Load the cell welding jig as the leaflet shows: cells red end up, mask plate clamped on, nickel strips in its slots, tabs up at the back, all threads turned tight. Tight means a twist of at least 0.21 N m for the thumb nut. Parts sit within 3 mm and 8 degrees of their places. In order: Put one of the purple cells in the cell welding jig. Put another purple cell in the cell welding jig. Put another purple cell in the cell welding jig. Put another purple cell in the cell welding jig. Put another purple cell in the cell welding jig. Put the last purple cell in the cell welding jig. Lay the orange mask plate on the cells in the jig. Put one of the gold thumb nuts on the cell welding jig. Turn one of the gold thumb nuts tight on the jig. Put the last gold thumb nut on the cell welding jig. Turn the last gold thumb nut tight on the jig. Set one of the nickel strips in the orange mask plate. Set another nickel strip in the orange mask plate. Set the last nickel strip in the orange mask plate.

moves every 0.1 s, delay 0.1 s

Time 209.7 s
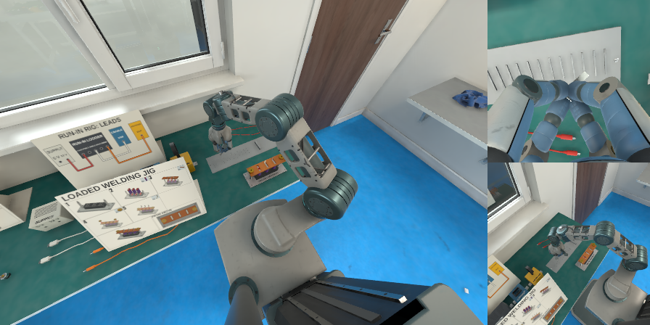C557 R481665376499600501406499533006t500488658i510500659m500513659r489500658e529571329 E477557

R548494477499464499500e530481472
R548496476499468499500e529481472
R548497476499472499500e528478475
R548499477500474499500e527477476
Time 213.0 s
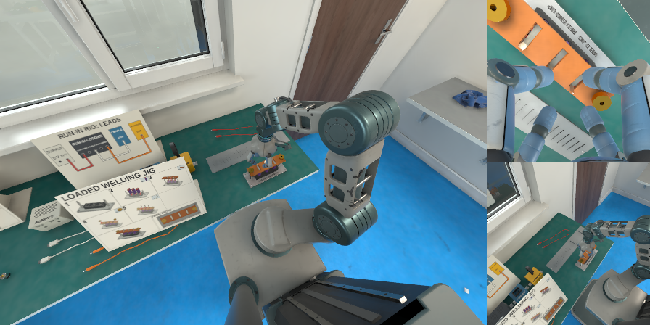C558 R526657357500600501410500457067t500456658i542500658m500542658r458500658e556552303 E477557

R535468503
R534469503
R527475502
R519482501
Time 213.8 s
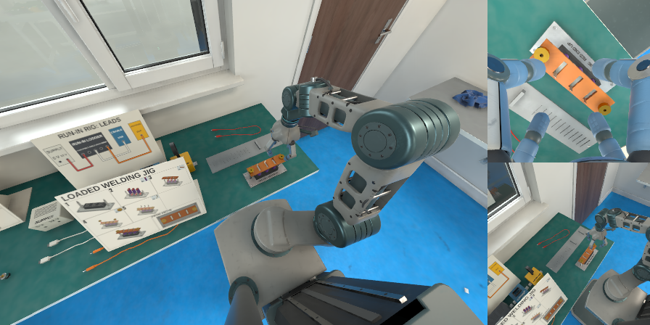C557 R542642358500600500410500457075t500453657i547500657m500547658r452500657e564548294 E477557

hold
hold
hold
hold
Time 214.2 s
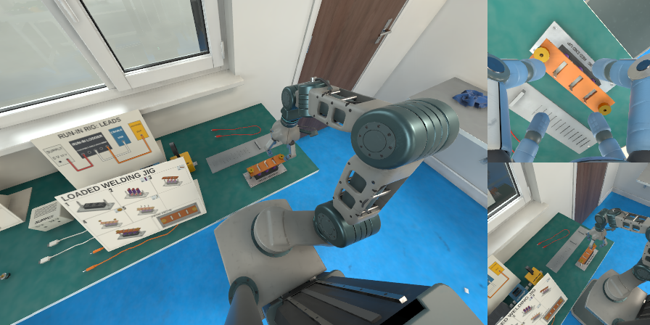C557 R542642358500600500410500457075t500453657i547500657m500547658r452500657e564548294 E477557

hold
hold
hold
hold
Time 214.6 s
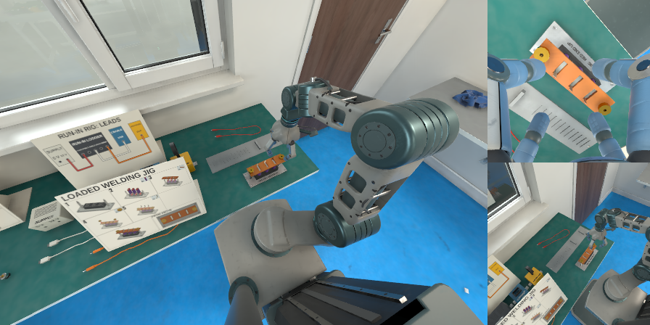C557 R542642358500600500410500457075t500453657i547500657m500547658r452500657e564548294 E477557

done
